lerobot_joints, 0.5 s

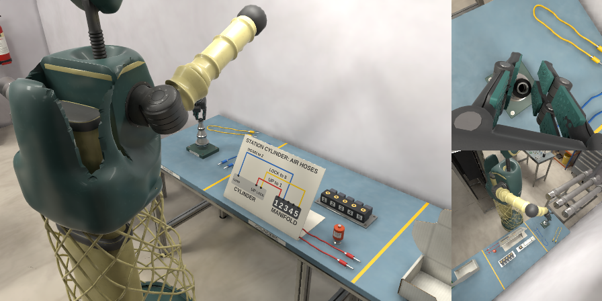R joints 114 12 41 112 50 37 101, 730 74 216, 50 22 -84, 41 -91 0, 25. Torso joints 825. Base. Camera -861 -970 1099, 75 43 -50, 48 -88 -3
{"j1.pos": 114.3, "j2.pos": 11.6, "j3.pos": 41.4, "j4.pos": 112.2, "j5.pos": 49.7, "j6.pos": 37.1, "j7.pos": 101.2, "grip.pos": 23, "t1.pos": 824.7, "forward.pos": 0.0, "left.pos": 0.0, "turn_left.pos": 0.0}

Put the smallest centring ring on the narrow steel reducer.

{"j1.pos": 113.7, "j2.pos": 11.6, "j3.pos": 41.4, "j4.pos": 112.0, "j5.pos": 49.1, "j6.pos": 37.4, "j7.pos": 101.5, "grip.pos": 17, "t1.pos": 824.7, "forward.pos": 0.0, "left.pos": 0.0, "turn_left.pos": 0.0}
